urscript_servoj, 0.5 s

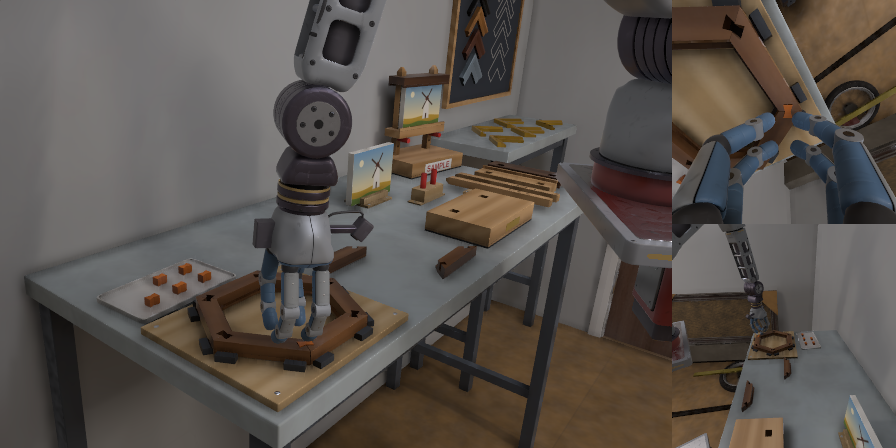R joints -24 49 116 3 11 -99, 649 204 882, 7 4 -100, -50 87 0, 18, tips 18 -17 146, 18 17 146, -18 15 146, -18 -15 146. Torso joints 553. Base. Camera 527 835 1252, 11 -93 -35, -99 -13 5
servoj([-0.4134, 0.8484, 2.0238, 0.0512, 0.1935, -1.7306])
rq_move(218)
set_thumb([0.018, -0.017, 0.146])
set_index([0.018, 0.017, 0.146])
set_middle([-0.018, 0.015, 0.146])
set_ring([-0.018, -0.015, 0.146])
set_torso([0.553])
set_base([0.000, 0.000, 0.0000])

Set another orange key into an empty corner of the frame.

servoj([-0.2272, 0.9027, 1.7785, 0.1055, 0.3965, -2.1943])
rq_move(214)
set_thumb([0.018, -0.018, 0.146])
set_index([0.018, 0.018, 0.146])
set_middle([-0.018, 0.018, 0.146])
set_ring([-0.018, -0.018, 0.147])
set_base([0.000, 0.000, -0.0001])
